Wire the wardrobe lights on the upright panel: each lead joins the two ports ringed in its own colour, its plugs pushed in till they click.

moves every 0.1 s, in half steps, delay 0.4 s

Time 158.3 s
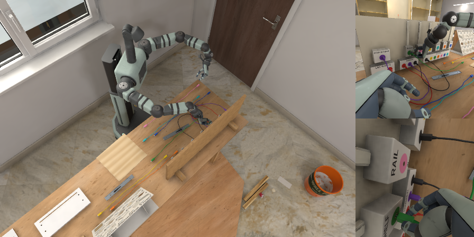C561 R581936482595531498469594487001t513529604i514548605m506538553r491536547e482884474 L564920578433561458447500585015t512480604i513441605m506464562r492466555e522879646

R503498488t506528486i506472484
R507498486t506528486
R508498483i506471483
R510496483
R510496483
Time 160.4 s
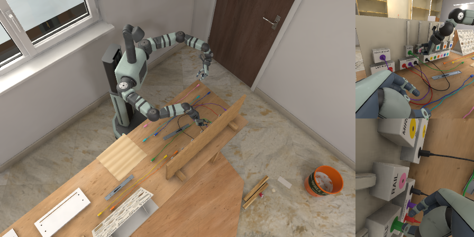C561 R569931475595530504472593476010t512524603i513557605m506537554r492535548e471881462 L564920578433561458447499585015t512480604i513441605m506464562r492466555e522879646

R402502429459460500500m500500502e386510457
R404506428459458500500e378512470
R407510429461458499500r500500501e380514480
R407516429459460500500
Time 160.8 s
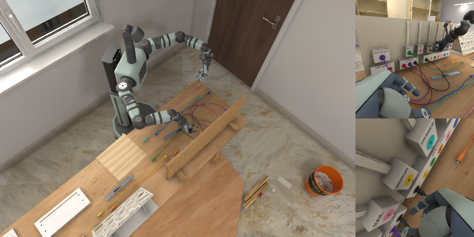C561 R548930461592534522483581444014t512521604i513559606m506536561r492534554e447880448 L564920578433561458447499585015t512480604i513441605m506464562r492466555e522879646

R409518430459460500500
R412520431459458500500
R415524434459458500500
R418530435458458498500
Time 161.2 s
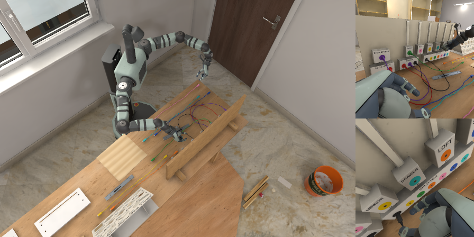C561 R528932446583542536503561421014t512521604i513559606m506536562r492534555e421883444 L563920578433561458447499585015t512480604i513441605m506464562r492466555e522879646

R421534438458458498500
R422542440459458500500
R428548444459460500500
R437556451461462499500
